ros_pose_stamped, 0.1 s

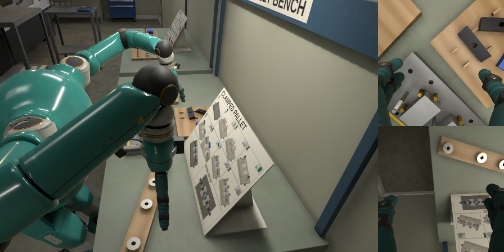R 362 -409 260, 0 0 -100, 0 100 0, 126, tips 0 -75 146, 12 74 147, -12 74 147. L 466 285 123, 15 15 -98, 69 -72 0, 112, tips 0 66 146, 12 -64 147, -12 -64 147. Base. Camera 346 -761 663, 16 81 -56, 98 -17 3
right_pose: {position: {x: 0.3616, y: -0.4088, z: 0.2604}, orientation: {x: 0.000, y: 1.000, z: -0.001, w: 0.002}}
right_gripper: {position: 0.1261}
right_thumb: {thumb_x: 0.0000, thumb_y: -0.0749, thumb_z: 0.1456}
right_index: {index_x: 0.0115, index_y: 0.0737, index_z: 0.1467}
right_middle: {middle_x: -0.0115, middle_y: 0.0737, middle_z: 0.1467}
left_pose: {position: {x: 0.4656, y: 0.2852, z: 0.1225}, orientation: {x: -0.923, y: -0.371, z: -0.098, w: 0.042}}
left_gripper: {position: 0.1122}
left_thumb: {thumb_x: 0.0000, thumb_y: 0.0657, thumb_z: 0.1456}
left_index: {index_x: 0.0115, index_y: -0.0637, index_z: 0.1469}
left_middle: {middle_x: -0.0115, middle_y: -0.0636, middle_z: 0.1467}
base: {forward: 0.0000, left: 0.0000, turn_left: 0.000}

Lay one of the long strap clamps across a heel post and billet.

right_pose: {position: {x: 0.3618, y: -0.4088, z: 0.2603}, orientation: {x: 0.000, y: 1.000, z: -0.001, w: 0.002}}
right_index: {index_x: 0.0115, index_y: 0.0736, index_z: 0.1468}
right_middle: {middle_x: -0.0115, middle_y: 0.0736, middle_z: 0.1468}
left_pose: {position: {x: 0.5092, y: 0.2717, z: 0.1104}, orientation: {x: -0.970, y: -0.193, z: -0.143, w: 0.029}}
left_gripper: {position: 0.1123}
left_thumb: {thumb_x: 0.0000, thumb_y: 0.0651, thumb_z: 0.1451}
left_index: {index_x: 0.0115, index_y: -0.0642, index_z: 0.1468}
left_middle: {middle_x: -0.0115, middle_y: -0.0637, middle_z: 0.1469}
base: {forward: -0.0001, left: 0.0001, turn_left: 0.000}
